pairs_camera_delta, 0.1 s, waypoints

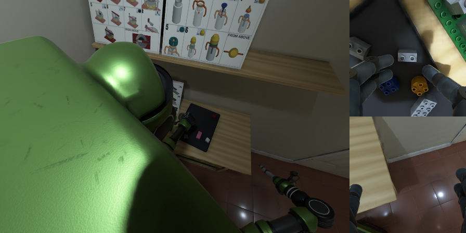R 587 333 675, 43 -3 90, 83 40 -38, 126, tips 0 -75 146, 12 74 147, -12 74 147. L 65 78 997, 0 51 86, -44 -77 46, 40, tips 0 29 145, 12 -28 146, -12 -28 146. Base. Head 58 59. Camera 1805, 0 -51 -86

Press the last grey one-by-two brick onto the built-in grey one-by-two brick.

R: position x=+0 y=+0 z=+0 rotation rx=+0.0 ry=+0.0 rz=+0.0 | L: position x=-10 y=+9 z=+7 rotation rx=-0.1 ry=+4.9 rz=+8.5 grip=-1 thumb thumb_x=+0 thumb_y=-1 thumb_z=+0 index index_x=+0 index_y=+0 index_z=+0 middle middle_x=+0 middle_y=+0 middle_z=+0 | base forward=+0 left=+0 turn_left=+0.0 | head pan=-0.6 tilt=+0.0
